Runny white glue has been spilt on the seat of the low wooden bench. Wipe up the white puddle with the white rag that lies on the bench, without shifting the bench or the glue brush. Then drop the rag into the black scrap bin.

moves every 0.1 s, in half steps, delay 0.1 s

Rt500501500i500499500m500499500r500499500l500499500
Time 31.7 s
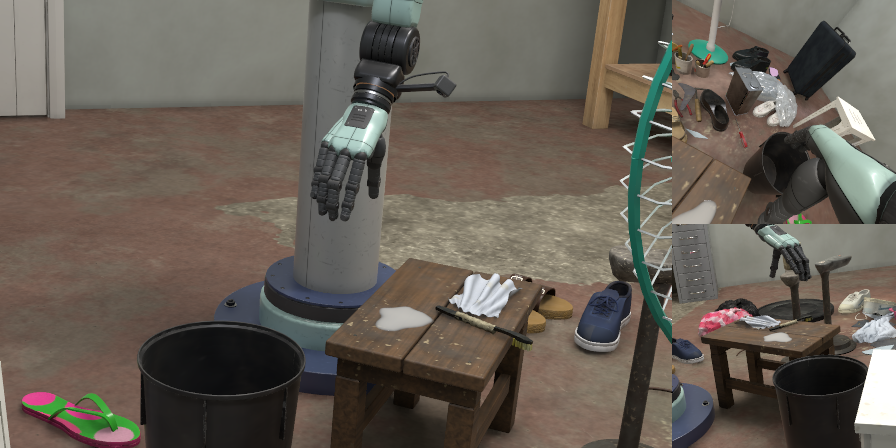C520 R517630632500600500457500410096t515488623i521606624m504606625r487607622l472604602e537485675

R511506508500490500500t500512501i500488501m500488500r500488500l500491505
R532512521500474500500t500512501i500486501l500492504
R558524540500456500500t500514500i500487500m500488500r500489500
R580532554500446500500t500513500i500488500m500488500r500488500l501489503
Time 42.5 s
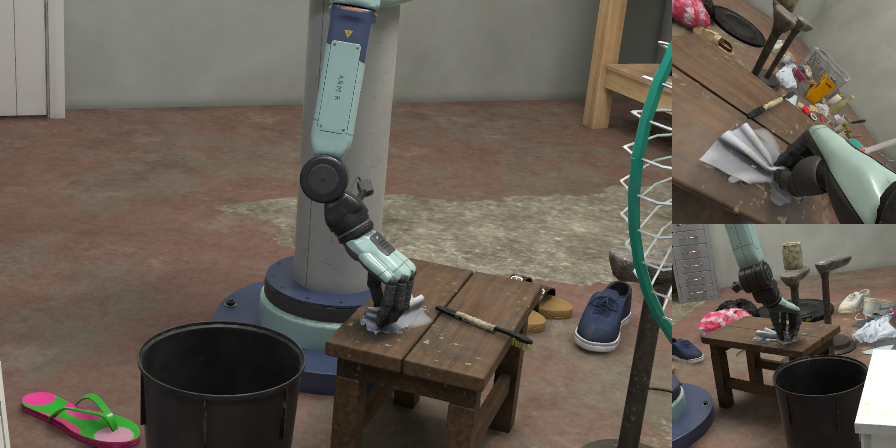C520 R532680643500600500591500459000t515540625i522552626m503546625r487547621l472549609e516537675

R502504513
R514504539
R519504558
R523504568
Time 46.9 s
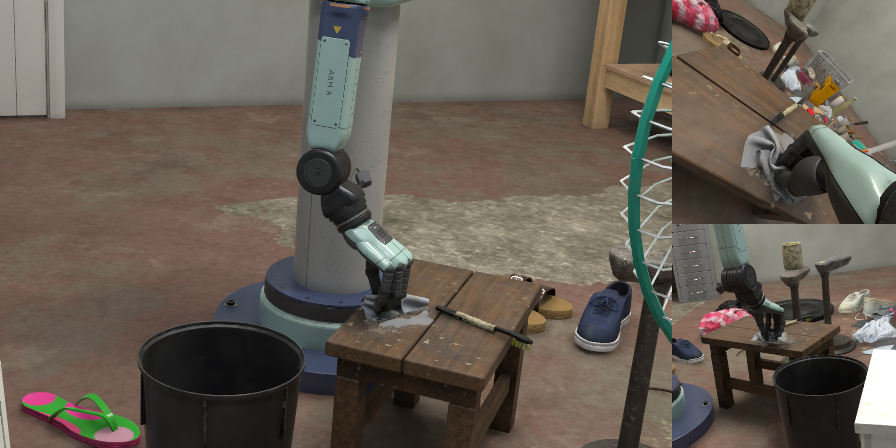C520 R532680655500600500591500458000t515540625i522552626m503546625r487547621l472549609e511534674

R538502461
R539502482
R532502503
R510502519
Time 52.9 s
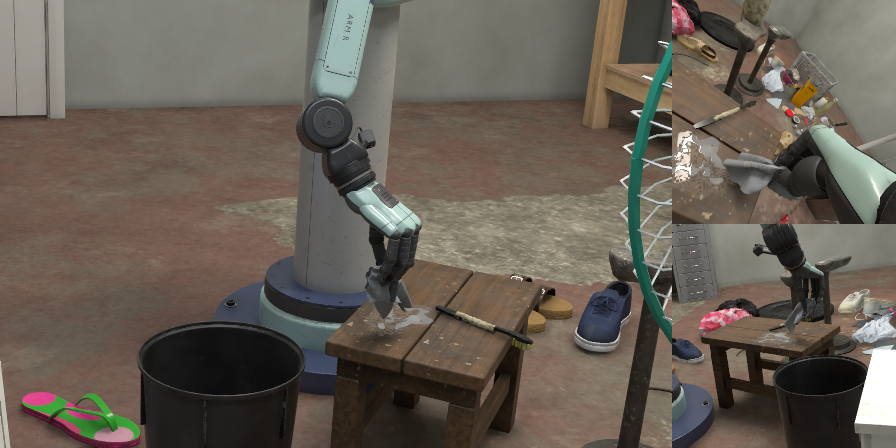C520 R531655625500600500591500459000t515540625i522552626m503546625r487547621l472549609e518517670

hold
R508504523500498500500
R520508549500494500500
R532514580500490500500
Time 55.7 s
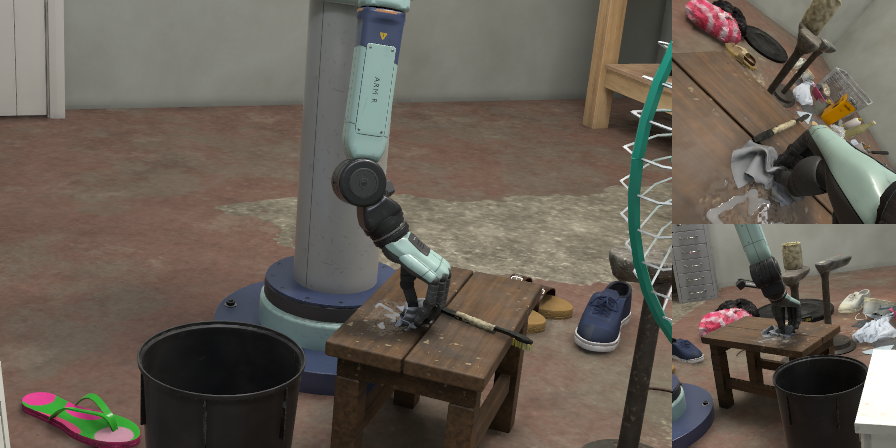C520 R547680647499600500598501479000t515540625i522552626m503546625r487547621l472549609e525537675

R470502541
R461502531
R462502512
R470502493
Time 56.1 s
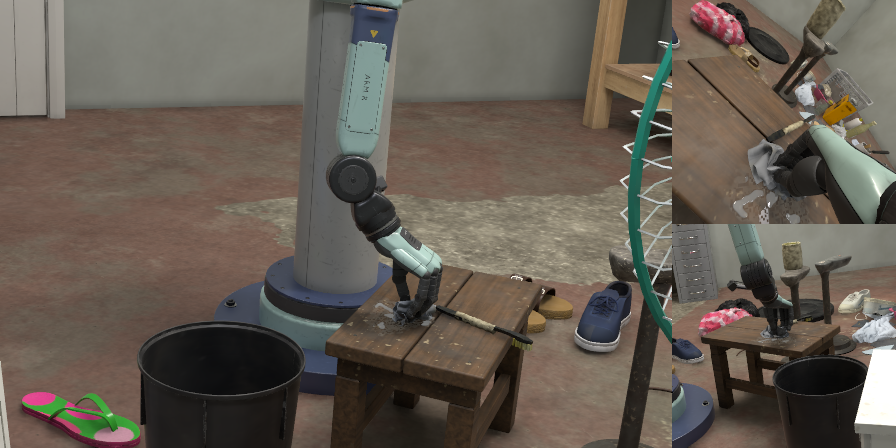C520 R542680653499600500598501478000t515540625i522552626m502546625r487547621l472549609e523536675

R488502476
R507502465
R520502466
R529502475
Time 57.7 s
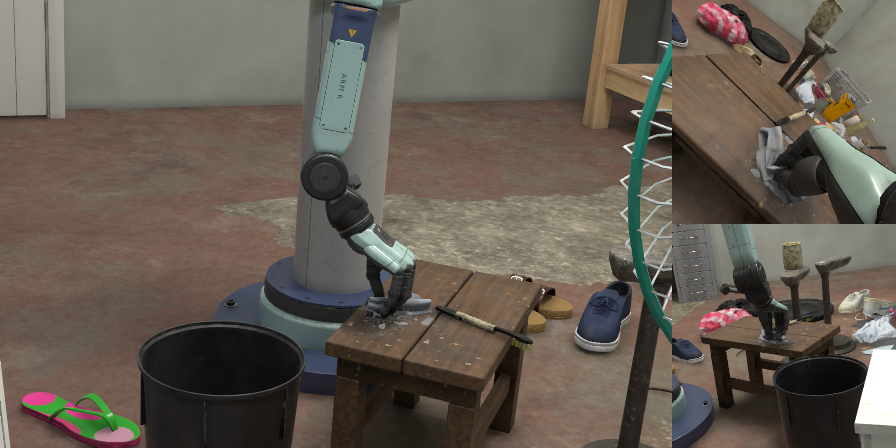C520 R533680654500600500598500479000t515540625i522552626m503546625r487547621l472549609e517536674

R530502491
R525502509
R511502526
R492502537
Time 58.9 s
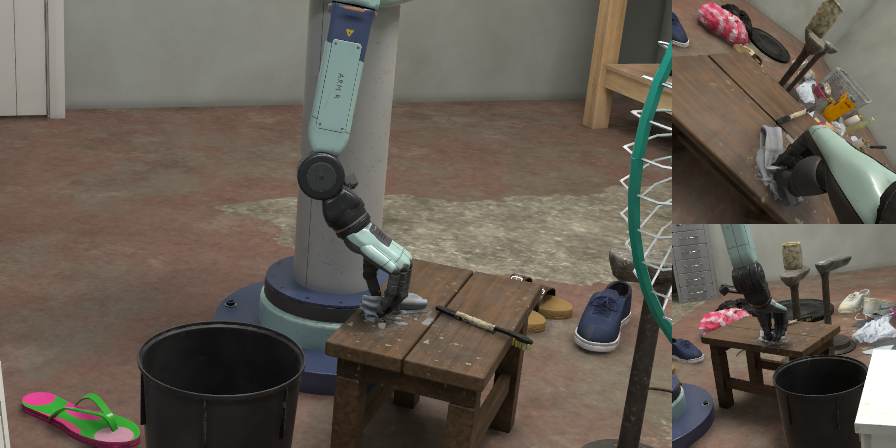C520 R533680653500600500598500479000t515540625i522552626m503546625r487547621l472549609e516536674

R559502470
R551502489
R531502510
R512502520
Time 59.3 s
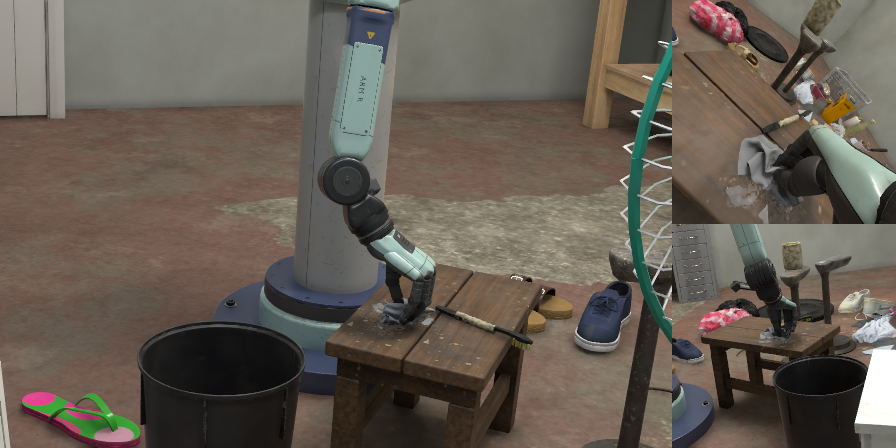C520 R541680649499600500598500479000t515540625i522552626m503546625r487547621l472549609e522537675

R491502522
R480502517
R481502510
hold
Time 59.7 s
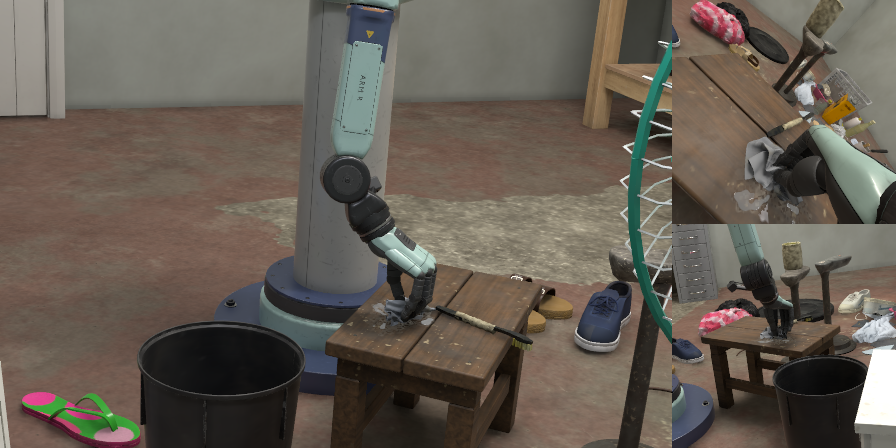C520 R541680652500600500598500478000t515540625i522552626m502546625r487547621l472549609e522536675

hold
hold
R497504496
R493504483
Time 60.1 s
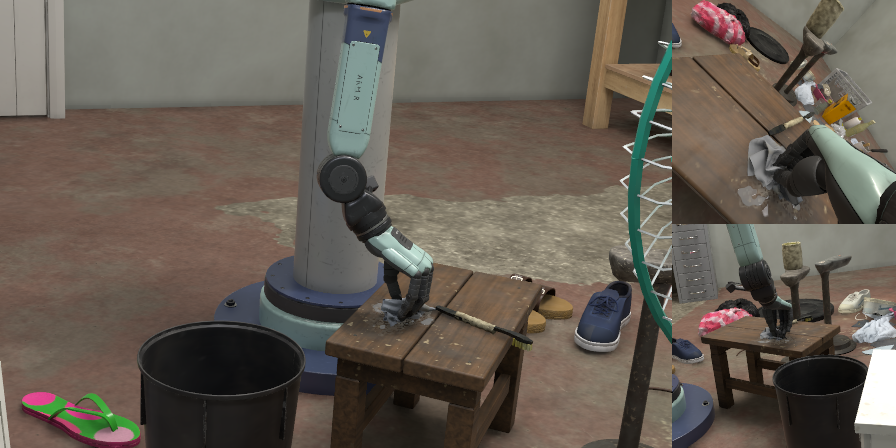C520 R540680652500600500598500479000t515540625i522552626m502546625r487547621l472549609e521536675

R492502464
R500502444500500500500
R517502434
R536502440
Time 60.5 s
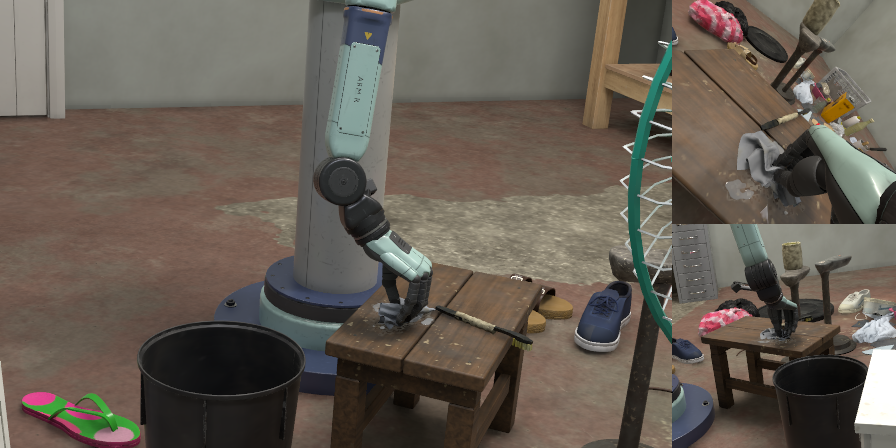C520 R539680646500600500598500479000t515540625i522552626m503546625r487547621l472549609e521537675

R547502450
R546502472
R538502497
R517502520
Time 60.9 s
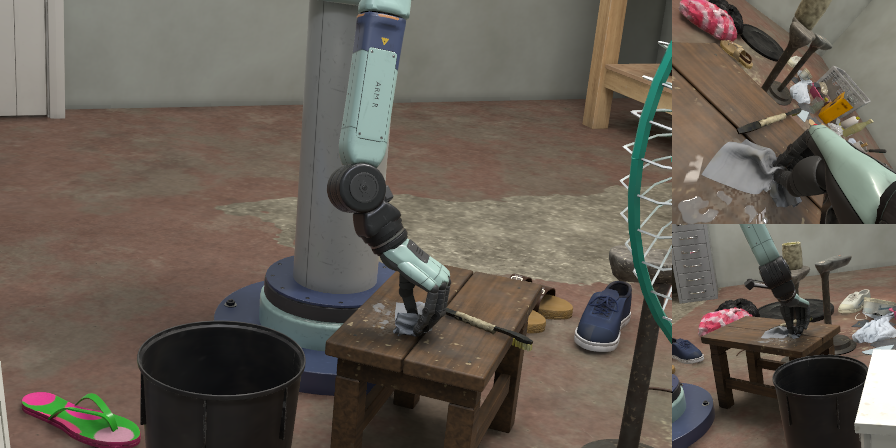C520 R546680639500600500598500479000t515540625i522552626m503546625r487547621l472549609e526540677

R498502535
R476502537
R464502531
R462504512
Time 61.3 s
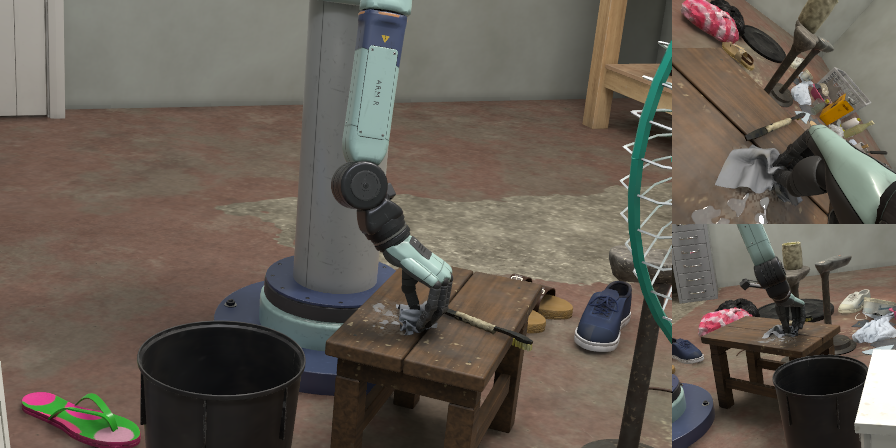C520 R546680644500600500598500479000t515540625i522552626m502546625r487547621l472549609e526539676

R472504492
R491502475
R508502463
R528502460
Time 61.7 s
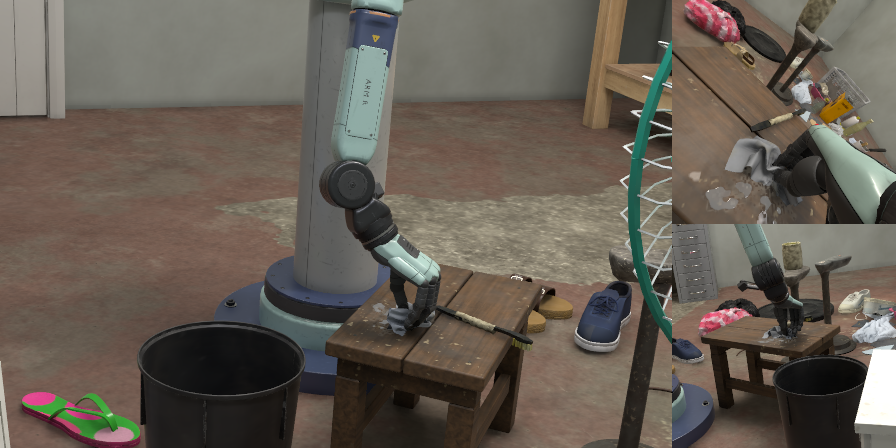C520 R542680643500600500598500478000t515540625i522552626m503546625r487547621l472549609e523539676

R539502469
R538502488
R528502508
R509502525
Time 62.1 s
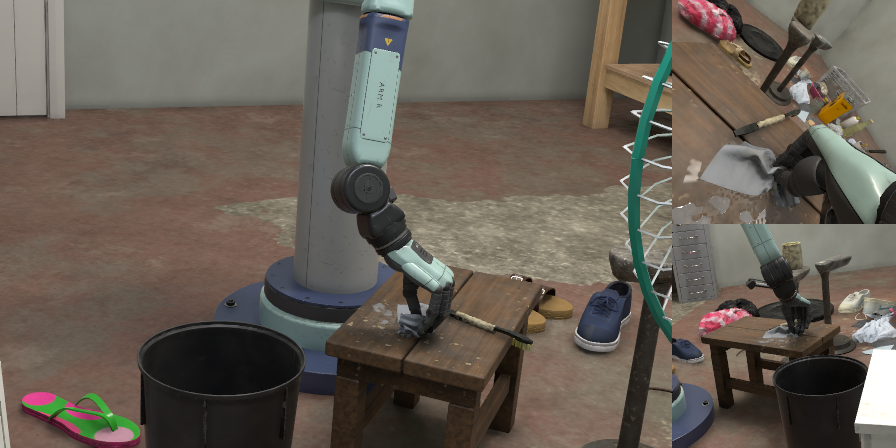C520 R547680639500600500598500478000t515540625i522552626m503546625r487547621l472549609e527541677

R490502536
R470502536
R454502528
R442504512
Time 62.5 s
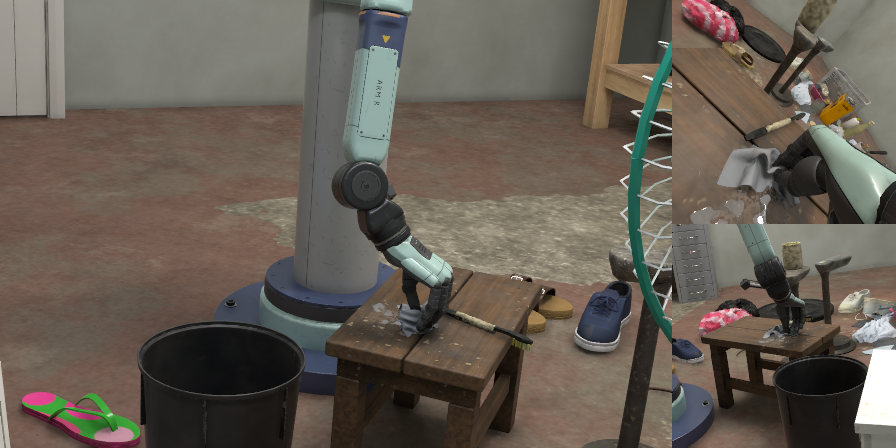C520 R546680644500600500598500479000t515540625i522552626m503546625r487547621l472549609e526539676

R434504497
R434504483
R440502473
R457502462
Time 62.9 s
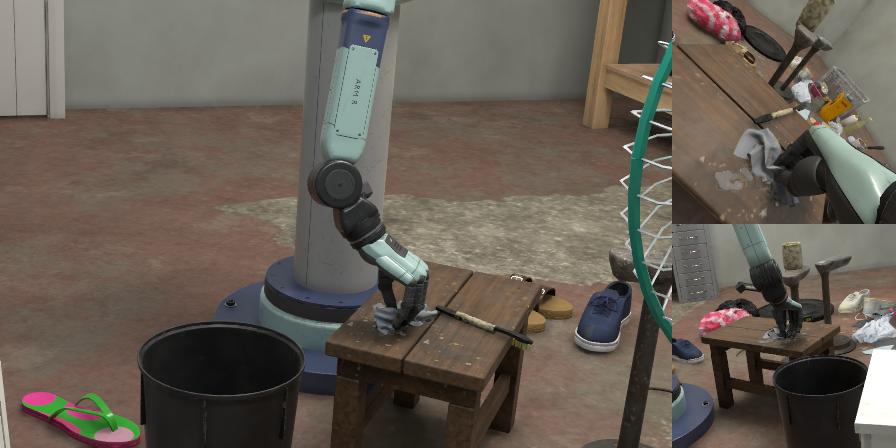C520 R536680643500600500598500479000t515540625i522552626m503546625r487547621l472549609e521539676

R474502455
R500504457
R516502465
R524502488
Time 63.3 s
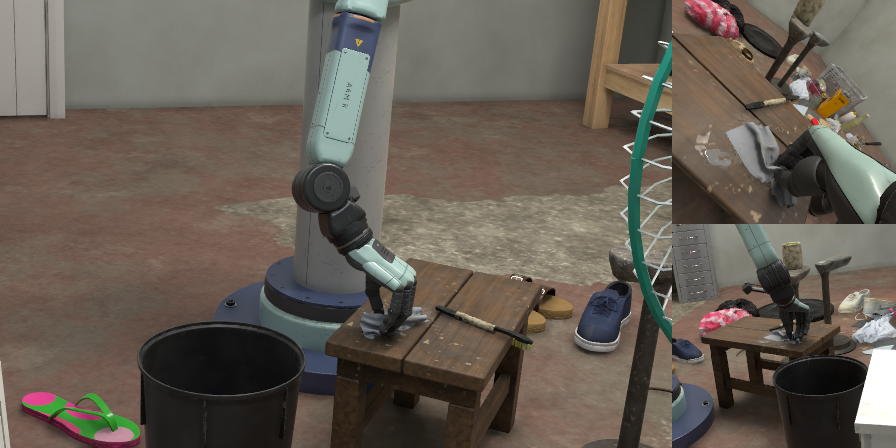C520 R533680637500600500598500479000t515540625i522552626m503546625r487547621l472549609e519542677

R519502510
R503502529
R485502537
R468502531
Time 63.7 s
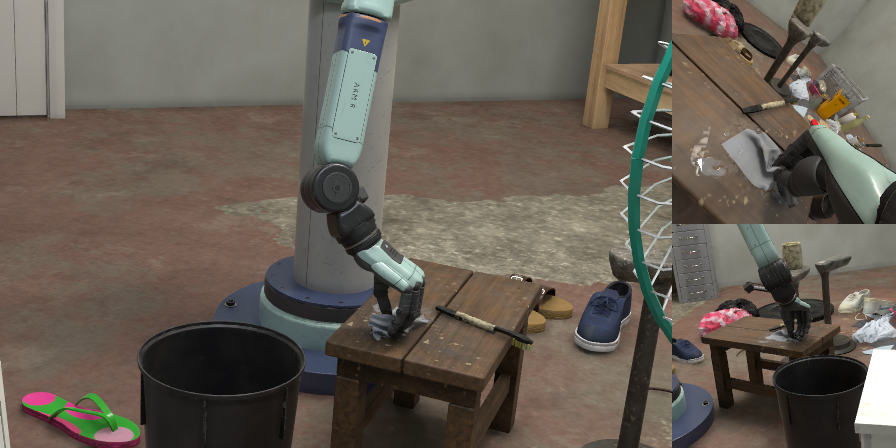C520 R535680638500600500598500479000t515540625i522552626m503546625r487547621l472549609e521542677

R459502513
R469504490
R483504476
R495502475
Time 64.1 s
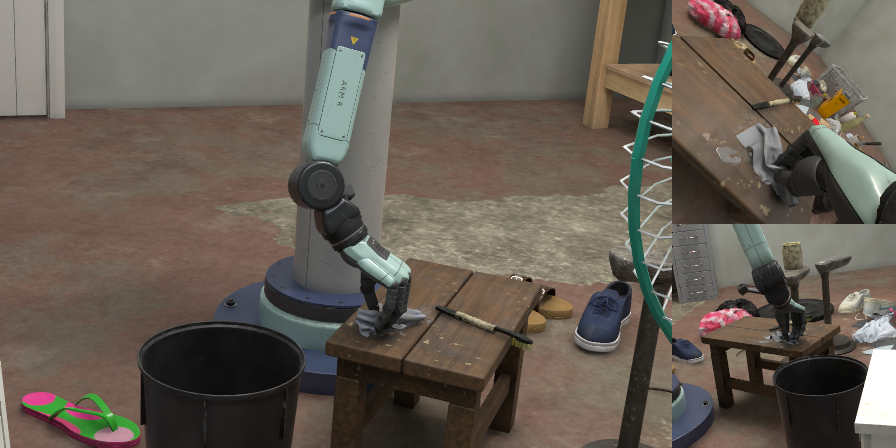C520 R530680640500600500598500479000t515540625i522552626m503546625r487547621l472549609e518541676

hold
hold
hold
hold
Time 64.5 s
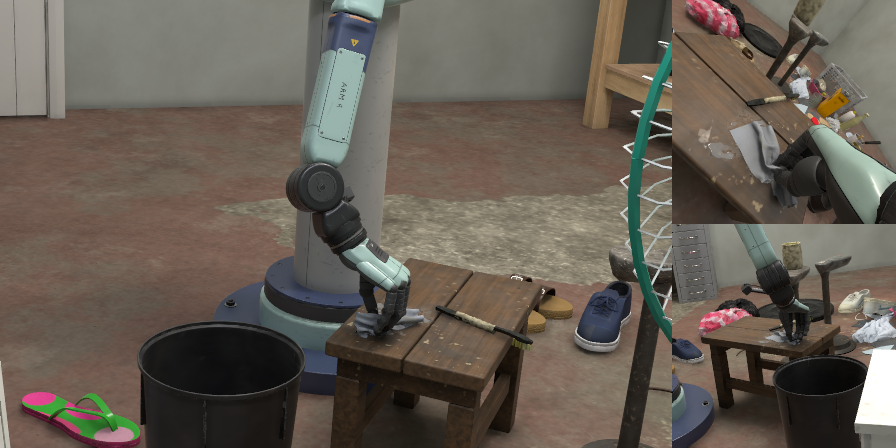C520 R530680637500600500598500478000t515540625i522552626m503546625r487547621l472549609e518542677

R502478496
R502454492
R505420482
R509400473
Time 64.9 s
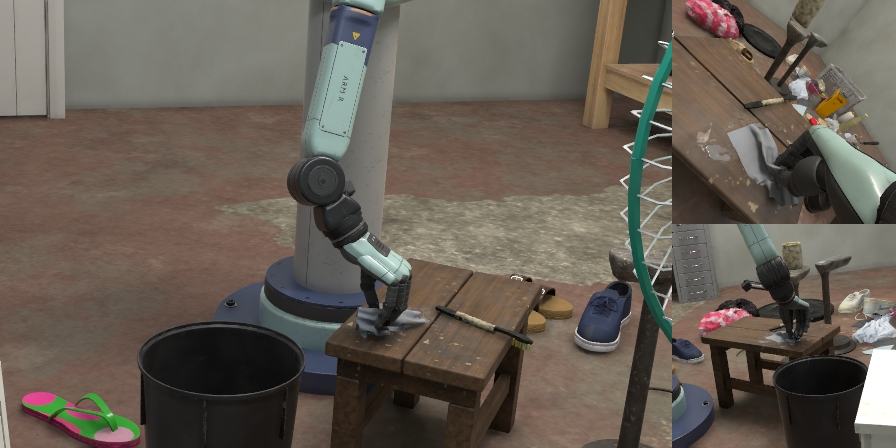C520 R530676637500600500598500478000t515540625i522552626m503546625r487547621l472549609e518540676

R519392456
R526400441
R529424436
R527448440
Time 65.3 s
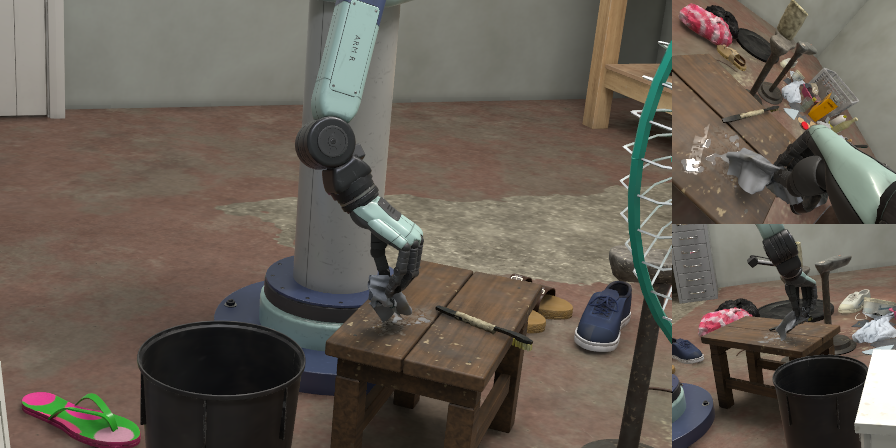C520 R533660630500600500598500478000t515540625i522552626m503546625r487547621l472549609e522524672

R521472457
hold
hold
hold
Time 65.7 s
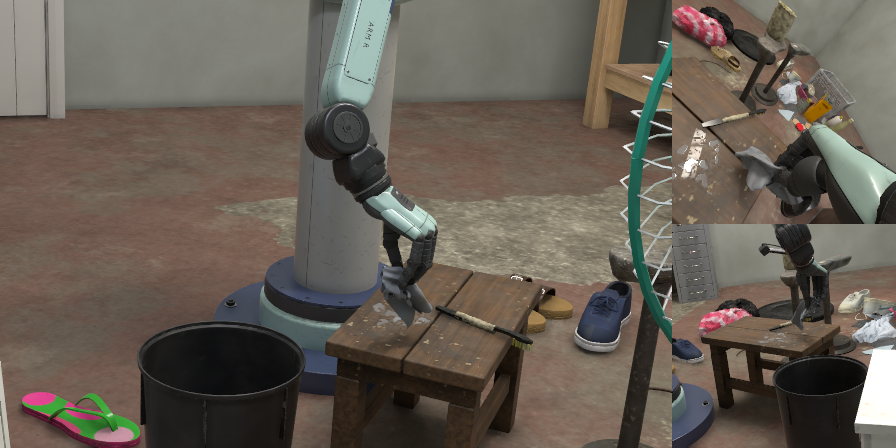C520 R536655623500600500598500479000t515540625i522552626m503546625r487547621l472549609e525522671

hold
hold
hold
R493504526
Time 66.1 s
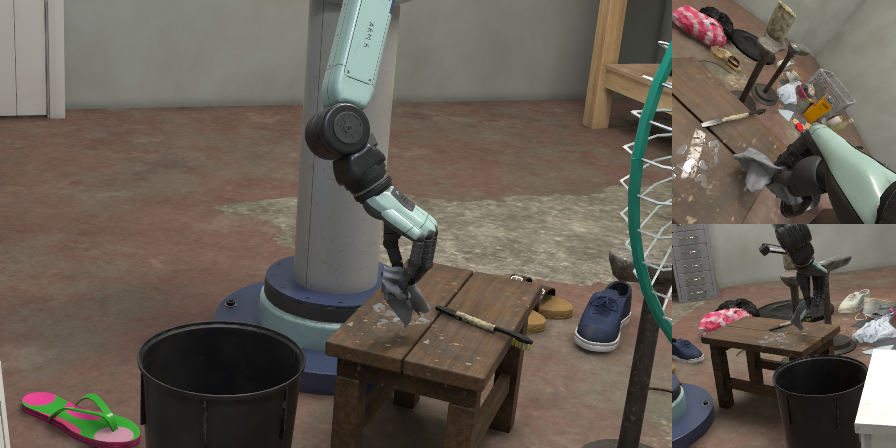C520 R536655623500600500598500479000t515540625i522552626m503546625r487547621l472549609e525522671

R485508553
R476514589
R472516609
R469522624
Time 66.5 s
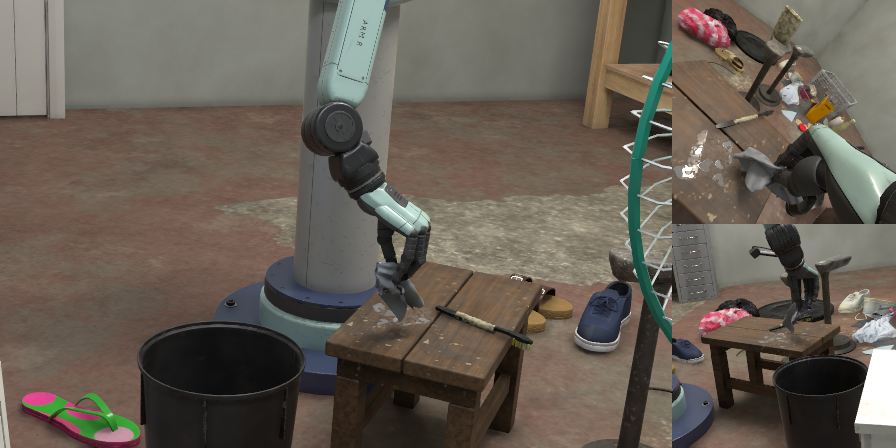C520 R534656632500600500598500478000t515540625i522552626m503546625r487547621l472549609e524519671

R469530624
R473556608
R478582581
R488598548
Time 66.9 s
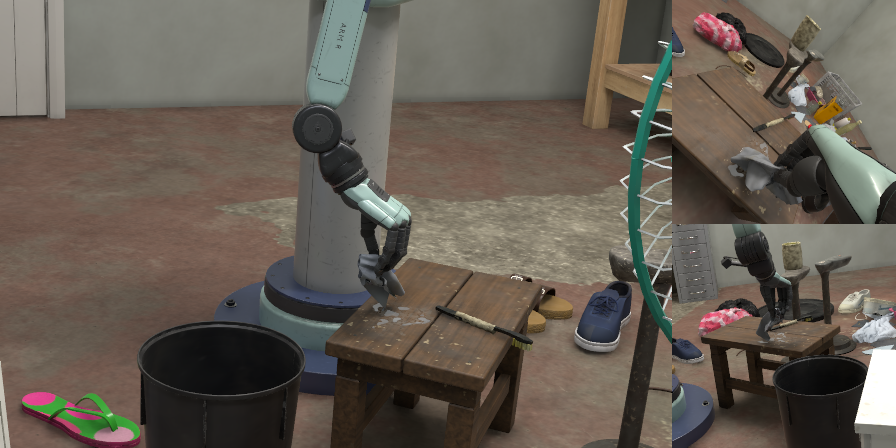C520 R529662651500600500598500478000t515540625i522552626m503546625r487547621l472549609e519517670

R495596522
R498578508500502500500
R501556503
R500530500
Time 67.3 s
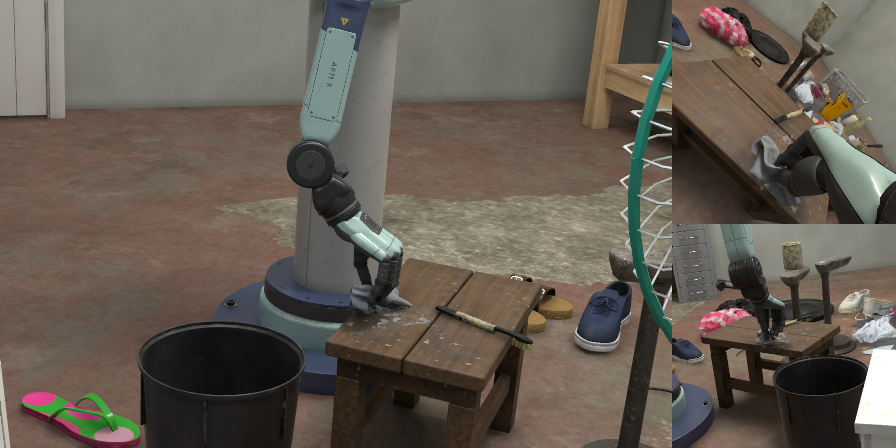C520 R528677655500600500598500478000t515540625i522552626m503546625r487547621l472549609e516532673

hold
R500504500
hold
hold
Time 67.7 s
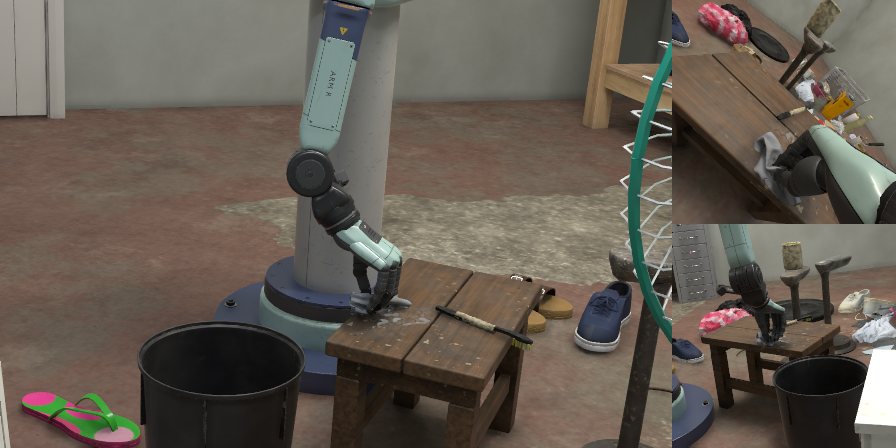C520 R528679655500600500597500478000t515540625i522552626m503546625r487547621l472549609e515535674

R499502493
R499502481
R506502471500498500500
R519500467
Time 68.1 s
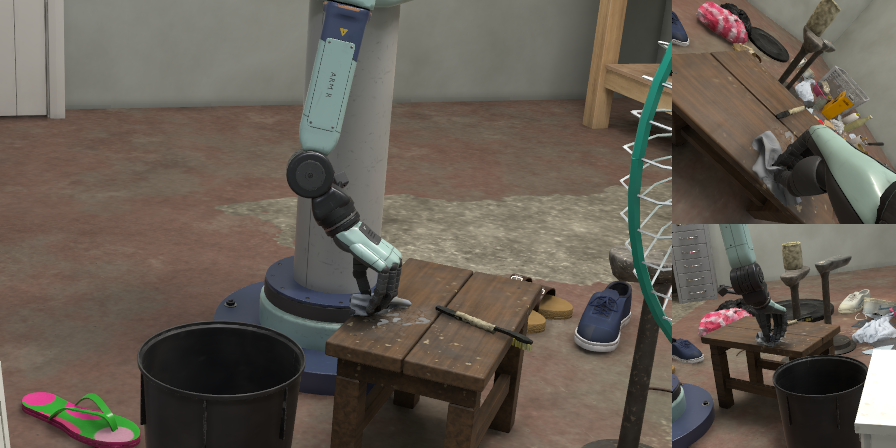C520 R528680653500600500597500478000t515540625i522552626m503546625r487547621l472549609e515536674

R533502477
R539502491
R531504510
R516504526
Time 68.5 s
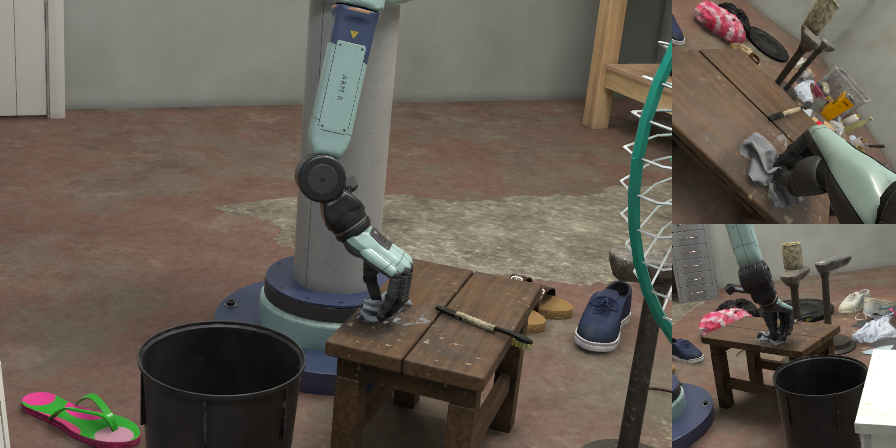C520 R533680650500600500598500478000t515540625i522552626m503546625r487547621l472549609e518537675

R496504534
R477504535
R465504524
R460502511
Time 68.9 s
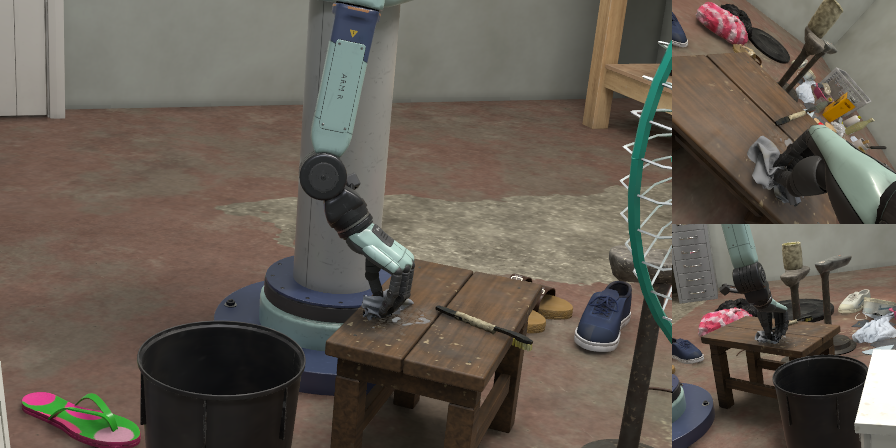C520 R532680655500600500598500479000t515540625i522552626m502546625r487547621l472549609e518536674

R468502492
R483504477
R502504467
R520504466
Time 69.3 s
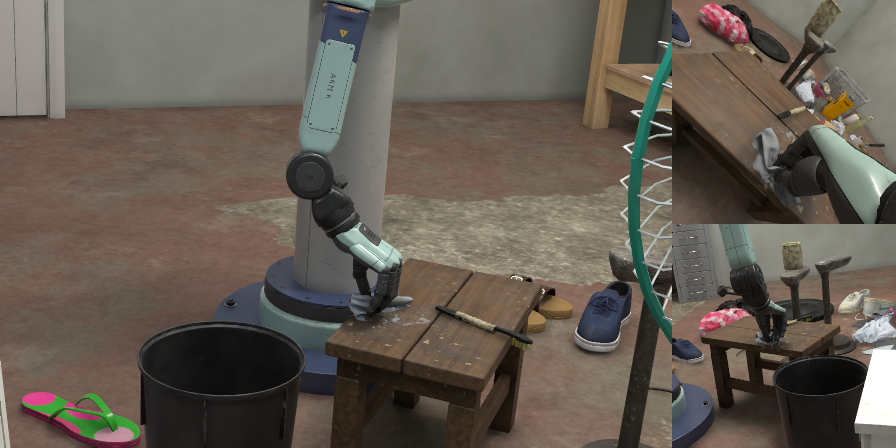C520 R528680654500600500598500478000t515540625i522552626m503546625r487547621l472549609e515537674

R535502473
R544502489
R539502507
R526502523
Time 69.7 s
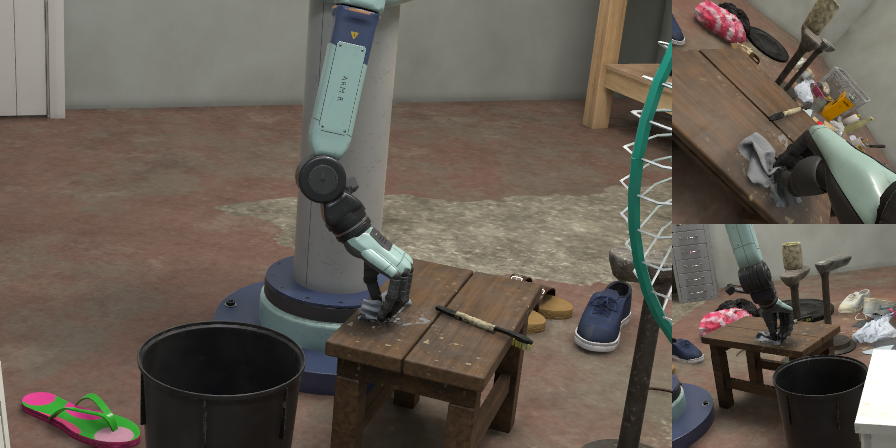C520 R533680650500600500598500478000t515540625i522552626m503546625r487547621l472549609e518537675

R507502533
R489504535
R475504525
R471504512
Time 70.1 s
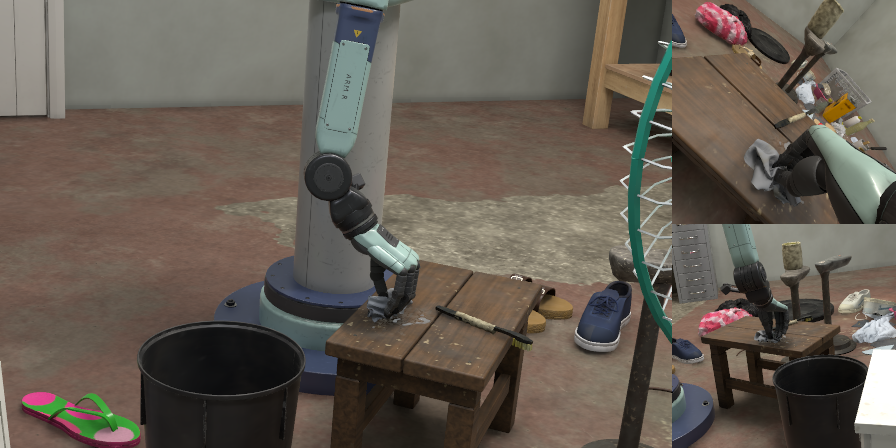C520 R534680655500600500598500478000t515540625i522552626m503546625r487547621l472549609e519536674

R478502495
R492502477
R509504466
R527502462
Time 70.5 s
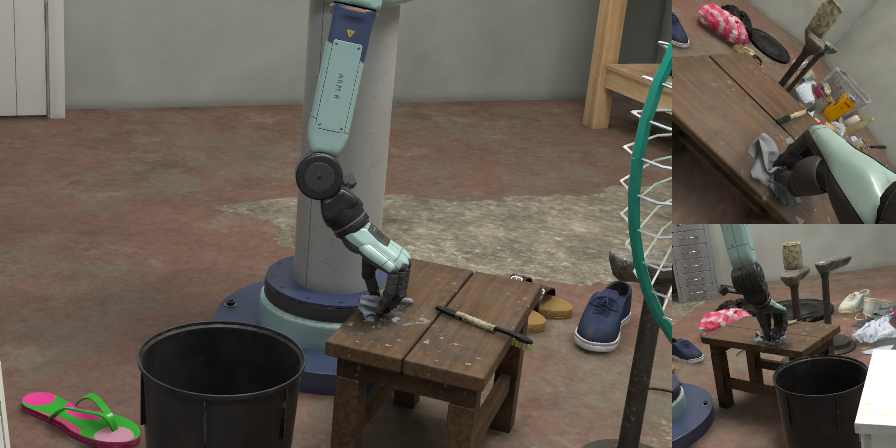C520 R532680654500600500598500478000t515540625i522552626m503546625r487547621l472549609e517536674

R537502472
R540502485
R532502503
R517502520
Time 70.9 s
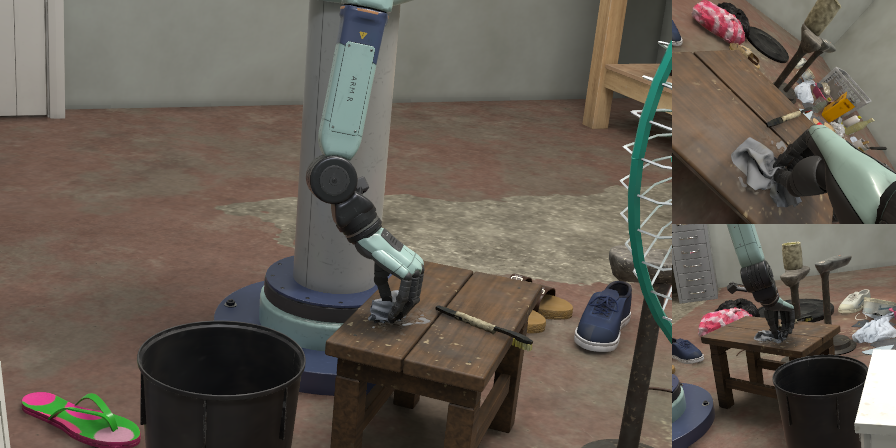C520 R537680650500600500598500479000t515540625i522552626m503546625r487547621l472549609e521537675

R497502528
R476502528
R461504518
R454504501
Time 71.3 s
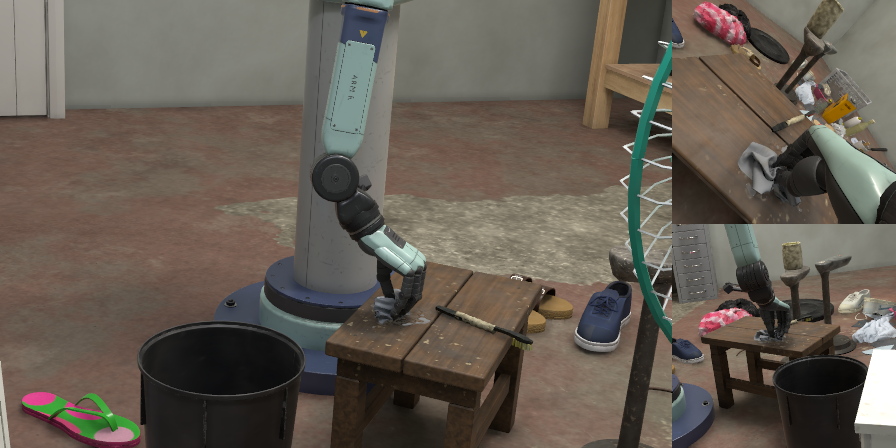C520 R537680654500600500598500478000t515540625i522552626m502546625r487547621l472549609e521536675

R462504482
R476502465
R496502457
R513502455
